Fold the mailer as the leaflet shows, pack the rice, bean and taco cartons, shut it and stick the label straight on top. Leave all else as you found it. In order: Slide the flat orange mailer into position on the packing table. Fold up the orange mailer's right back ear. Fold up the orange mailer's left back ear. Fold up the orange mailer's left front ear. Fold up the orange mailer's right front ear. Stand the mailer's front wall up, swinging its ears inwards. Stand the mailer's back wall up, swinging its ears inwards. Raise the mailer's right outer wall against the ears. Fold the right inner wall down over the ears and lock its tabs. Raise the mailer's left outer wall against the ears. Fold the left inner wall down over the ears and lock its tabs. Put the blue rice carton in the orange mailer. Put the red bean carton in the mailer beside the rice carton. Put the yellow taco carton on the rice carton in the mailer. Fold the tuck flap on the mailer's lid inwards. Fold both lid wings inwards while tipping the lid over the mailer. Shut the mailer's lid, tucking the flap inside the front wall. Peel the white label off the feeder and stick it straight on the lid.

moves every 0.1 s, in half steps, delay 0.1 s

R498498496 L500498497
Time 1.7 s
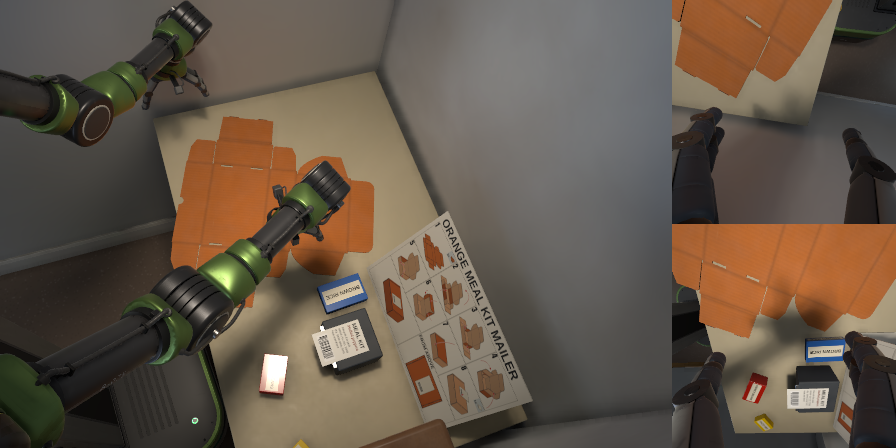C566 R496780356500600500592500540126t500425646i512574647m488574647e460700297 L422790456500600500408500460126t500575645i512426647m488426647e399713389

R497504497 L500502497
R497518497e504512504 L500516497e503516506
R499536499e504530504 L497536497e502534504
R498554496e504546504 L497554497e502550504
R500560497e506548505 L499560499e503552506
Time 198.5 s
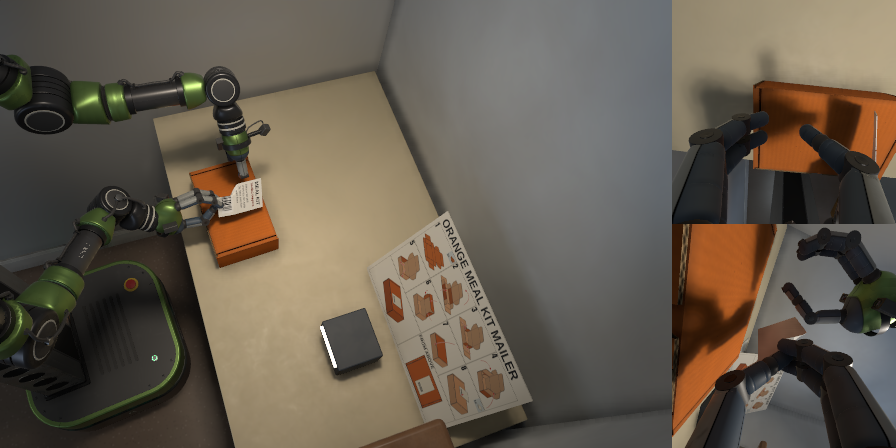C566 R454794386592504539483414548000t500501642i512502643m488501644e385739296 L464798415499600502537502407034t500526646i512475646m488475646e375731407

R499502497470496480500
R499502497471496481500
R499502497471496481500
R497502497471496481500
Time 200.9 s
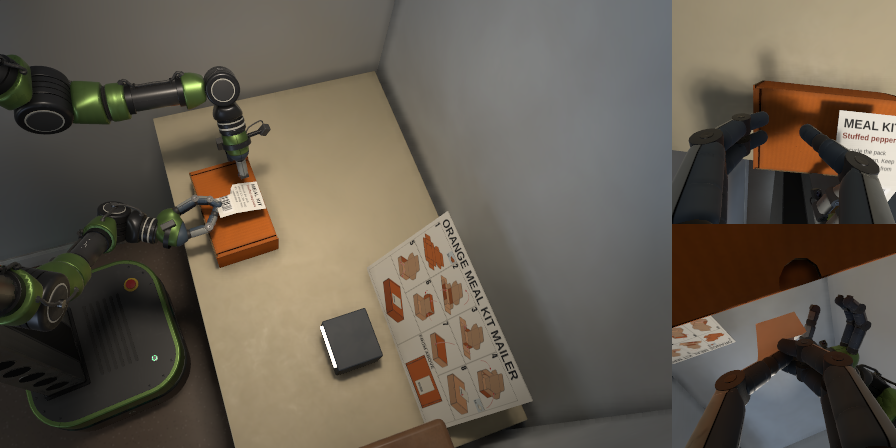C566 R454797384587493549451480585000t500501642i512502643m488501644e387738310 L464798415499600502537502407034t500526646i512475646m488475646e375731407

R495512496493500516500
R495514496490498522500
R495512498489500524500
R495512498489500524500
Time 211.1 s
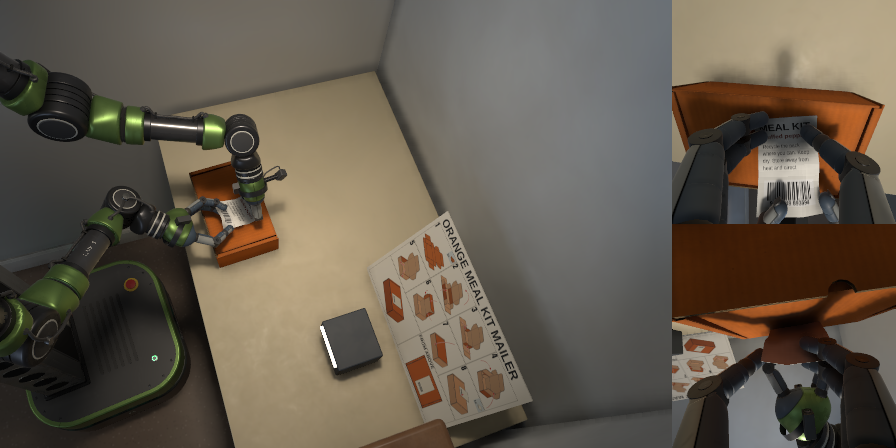C566 R457803379580546540459493591035t500473646i512525646m488525646e386739299 L473808393496600507536508407035t500527646i512475646m488475647e386727400

R497498507500510500500
L494504499502494501500
Lt500501501
R498500499 L496504500
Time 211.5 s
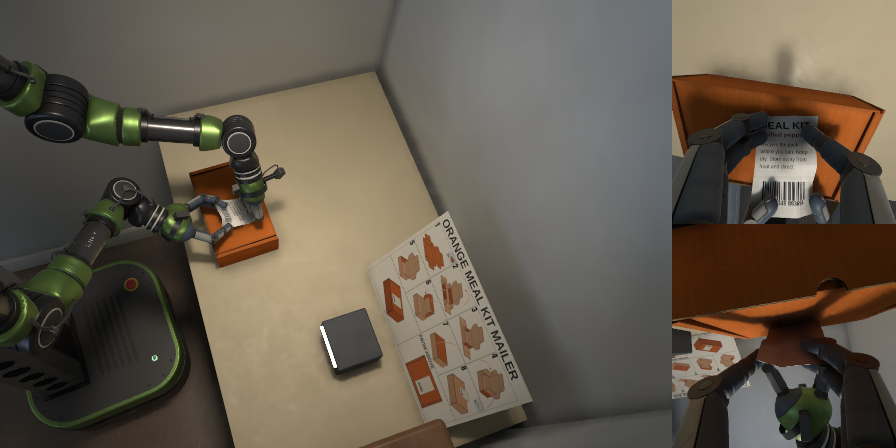C566 R457802381582546536464493593035t500473646i512525646m488525646e387739302 L473808393496600507541508409036t500527645i512475646m488475647e384728399

Lt500500501
hold
hold
hold
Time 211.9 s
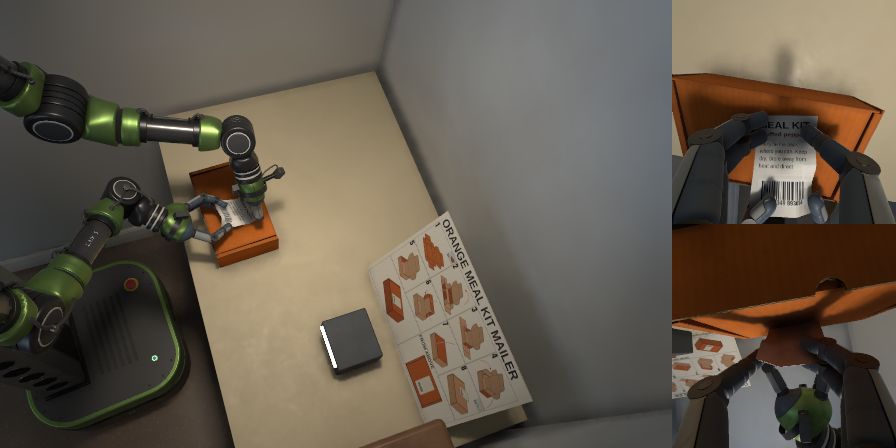C566 R457803380582546536464493593035t500473646i512525646m488525646e387739302 L473808393496600507542508409035t500527646i512475646m488475647e384728399

L495500502497500501500
L495496502496502498500t500500499
L495494502495502498500
L497490501495504496500
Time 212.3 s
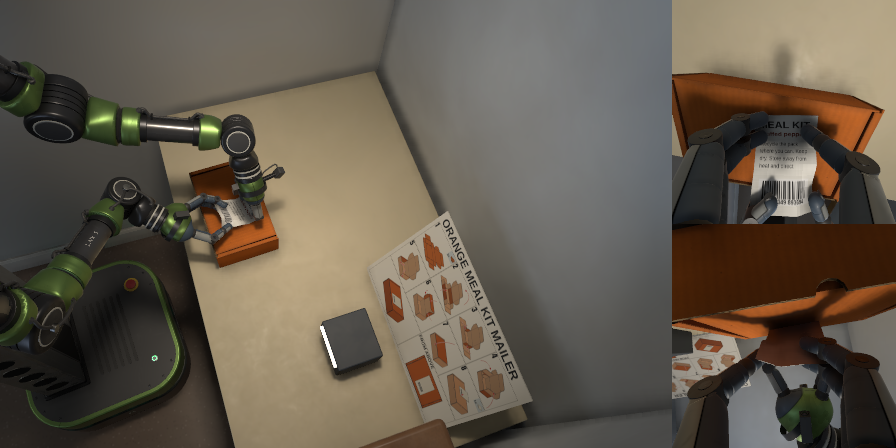C566 R457803381582546536464493593035t500473646i512525646m488525646e386739301 L473808393497600505541506409035t500527646i512475646m488475647e384728400

L497486501495504498500
L497486501495504496500
L497490501495502498500
hold
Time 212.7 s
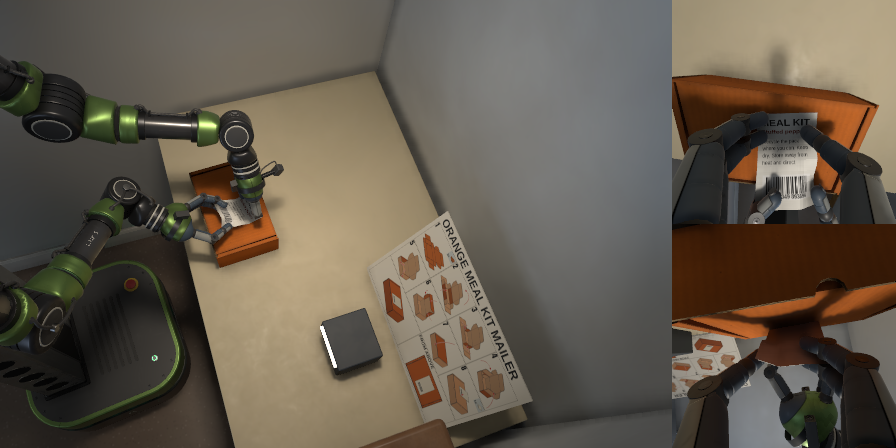C566 R457803381582546536464493593035t500473646i512525646m488525646e386739301 L473806393499600502539503408035t500527645i512475646m488475647e382729400

hold
hold
R504500491500486500500 L492492514
R508500482500474500500 L483486528500502500500
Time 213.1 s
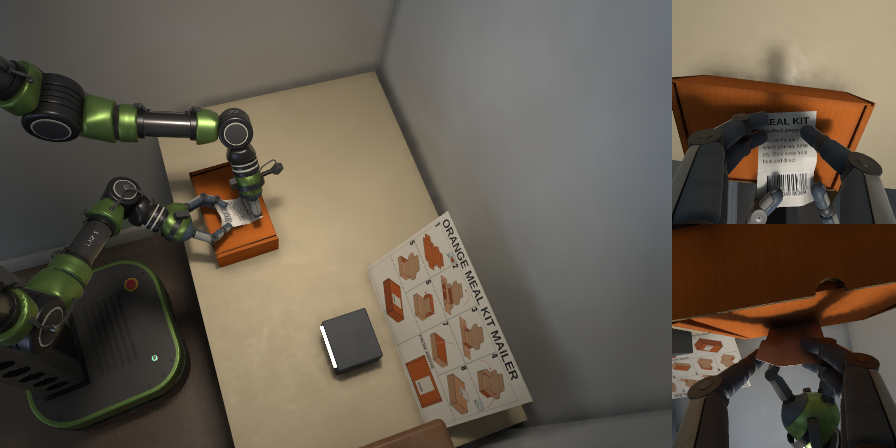C566 R457803381581546536463493593035t500473646i512525646m488525646e386739301 L473806393499600501539501408035t500527645i512475646m488475647e382729401

R510500474504472502500 L477480538501504498500
R504500476507480503500i500501500 L471482540
R499502482515496507500 L467488544
R495504491519512511500i500500501 L467496549502502501500
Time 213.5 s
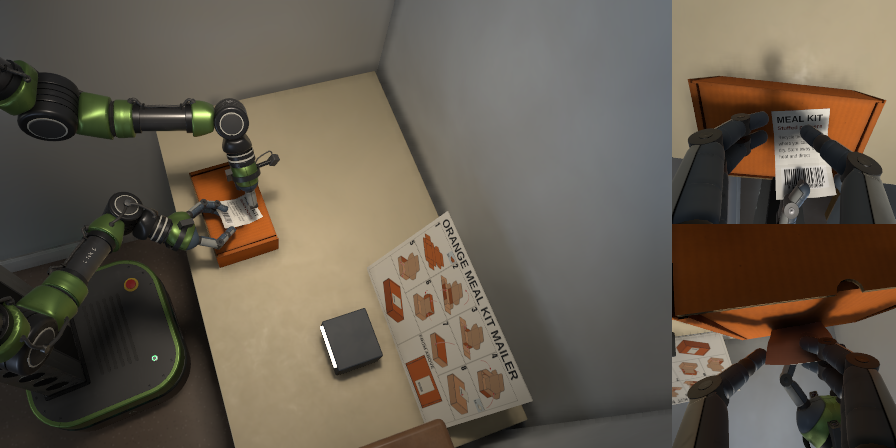C566 R459803377575546548451490587035t500474646i512525646m488525646e384739291 L469803399500600501538501407035t500527645i512475646m488475647e377731403

R491504505519518511500 L465502552
R485502515516518509500i500499500 L466504551
R480500526507508503500 L470512543
R478498530500500500500i500500499 L475520531
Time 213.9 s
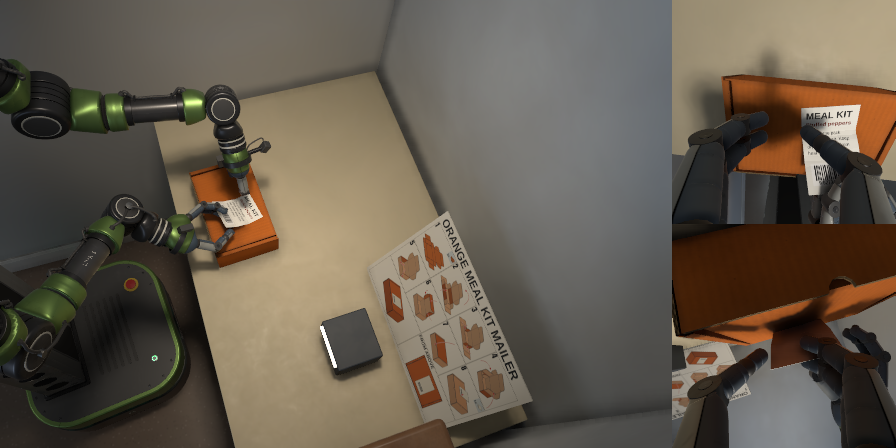C566 R457804378576545546460478589035t500473646i512525647m488525646e384739293 L463803408500600502537502407035t500527645i512475646m488475647e373732405

R477498531i500501500 L485524519500500500500
R479498532t500499500i500502500m500501500 L491524511
R480496535501502503500 L495522506
R481496533506506507500i500501500 L497518503
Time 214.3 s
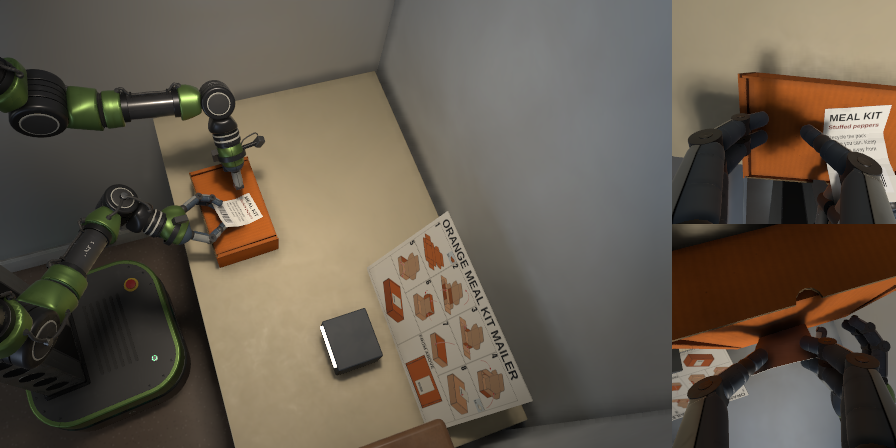C566 R454803384576545546459479589036t500473646i512526647m488526646e386739298 L461807412500600502537502407035t500527645i512475646m488475647e373732405

R489494524511514514500 L498512499
R496492514515520520500
R502490505520524524500 Lm500501500
R505490502522524525500 Lt500497500i500502500m500503499
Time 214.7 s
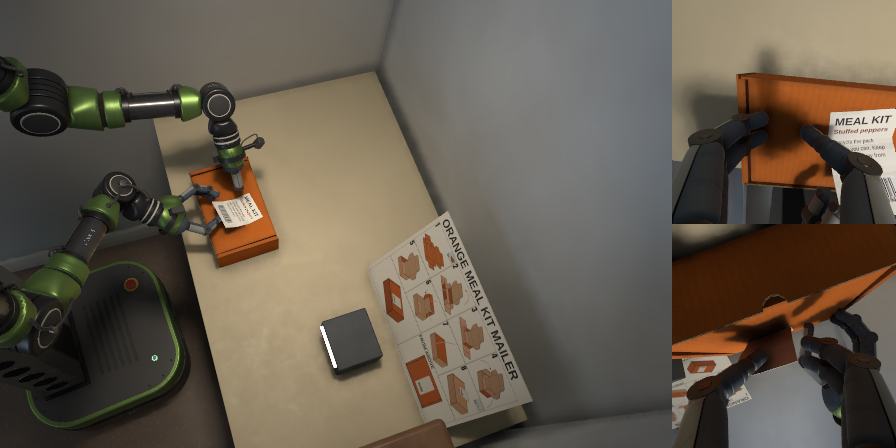C566 R452803387576549543468470590037t500473646i512526647m488526646e386739301 L461809412500600501537501407035t500526645i512475646m488475647e373732406

R508492501522526525500 Lt500494499i500505499m500506498
R509494500521526527500 L498504499t500493499i500506499
R508492497521526527500
R509492495521526527500t500501500 Lt500498500i500501500m500500501
